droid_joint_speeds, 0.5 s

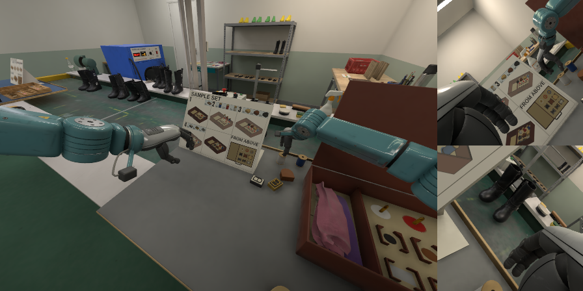R joints 89 41 -84 77 51 -64 57, 671 -291 85, 5 -1 -100, 97 -23 5, 49, tips 15 15 124, 21 79 125, 4 79 125. L joints 143 47 -140 127 24 -18 92, 500 108 204, 31 -28 -91, -66 62 -42, 41, tips 15 -19 124, 21 -75 125, 4 -75 125. Torso joints 291. Base. Head 0 37. Camera 161 0 489, 80 0 -60, 0 -100 0

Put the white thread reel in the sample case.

[-0.05, -0.01, -0.01, -0.03, -0.04, 0.05, 0.02, 0.48, 0.000, 0.000, 0.000, 0.000, 0.000, 0.000, 0.000, 0.000, 0.000, 0.00, 0.00, 0.00, 0.00, 0.00, 0.00, 0.00, 0.57, 0.000, 0.000, 0.000, 0.000, 0.000, 0.000, 0.000, 0.000, 0.000, 0.000, 0.000, 0.000, 0.000, 0.00, 0.00]
